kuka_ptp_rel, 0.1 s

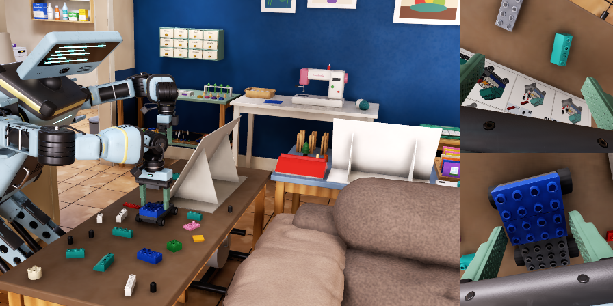R joints 126 38 -98 91 91 -83 -25, 576 -208 58, 1 1 -100, -97 22 -1, 70. L joints 136 34 -92 98 100 -93 64, 529 151 167, 0 0 -100, 0 100 0, 110. Torso joints 299. Base. Camera 946 -1623 655, -9 96 -28, 99 10 4

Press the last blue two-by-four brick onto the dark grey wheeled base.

R: PTP_REL {A1 0.87, A2 1.38, A3 0.39, A4 -0.19, A5 0.70, A6 -1.02, A7 -1.13}
L: PTP_REL {A1 0.00, A2 -0.12, A3 -0.01, A4 -0.10, A5 0.00, A6 -0.02, A7 0.01}
